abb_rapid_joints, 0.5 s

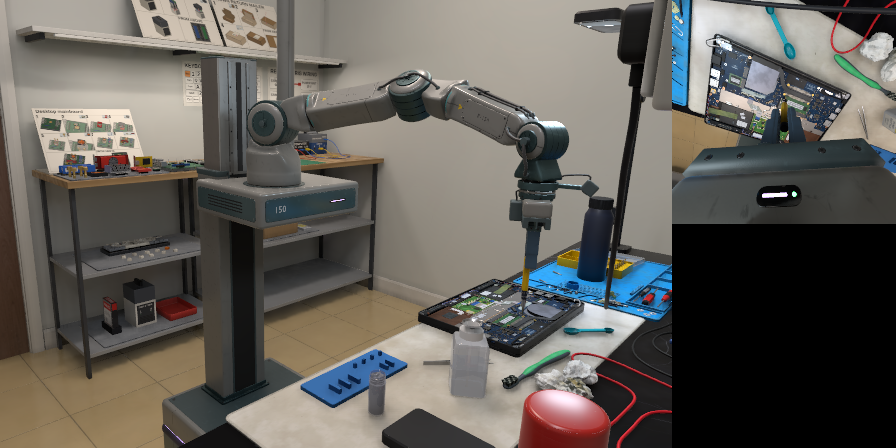R joints -25 75 -54 51 55 72 136, 752 70 130, 2 0 -100, 47 -88 0, 10. Torso joints 559. Base. Camera 1150 -848 409, -69 69 -23, 70 71 2
MoveAbsJ [-25.2,75.3,-53.6,51.1,54.9,72.4,136.0], vmax, fine, tool0;
g_MoveTo 10.4;
Set_torso [558.8];
Set_base [0.0,0.0,0.0];

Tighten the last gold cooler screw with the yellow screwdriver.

MoveAbsJ [-24.6,73.5,-49.4,52.0,50.4,70.8,97.7], vmax, fine, tool0;
g_MoveTo 0.0;
Set_torso [559.7];
